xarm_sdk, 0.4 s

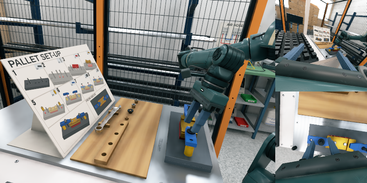R 377 -236 108, 27 -10 -96, -34 -94 0, 42. L 439 278 287, 31 -95 -7, -95 -31 3, 110. Base. Camera 751 78 376, -46 -81 -37, -88 46 8
right.set_servo_cartesian([377.0, -235.8, 107.9, -179.9, -16.5, -19.7])
right.set_gripper_position(328)
left.set_servo_cartesian([438.7, 278.2, 286.6, 158.6, -85.7, -50.4])
left.set_gripper_position(850)
base.move(0.0, 0.0, 0.0)

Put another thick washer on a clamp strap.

right.set_servo_cartesian([394.7, -319.7, 112.5, -180.0, -15.2, -15.3])
left.set_servo_cartesian([438.6, 278.1, 286.7, 158.7, -85.7, -50.4])
